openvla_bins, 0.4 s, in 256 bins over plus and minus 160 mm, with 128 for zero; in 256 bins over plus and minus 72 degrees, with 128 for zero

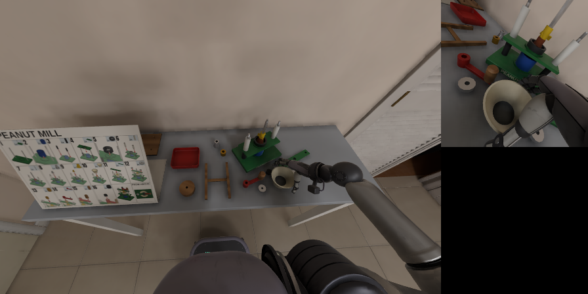R 245 121 574, -30 66 69, -38 -75 54, 81, tips 12 -20 98, 17 100 98, 3 99 100, -10 100 97. Base. Head -4 54. Camera 575, 0 -59 -81

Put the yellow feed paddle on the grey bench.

126 110 111 127 129 131 255 128 128 128 128 128 128 128 128 128 128 128 128 128 128 128 128 128
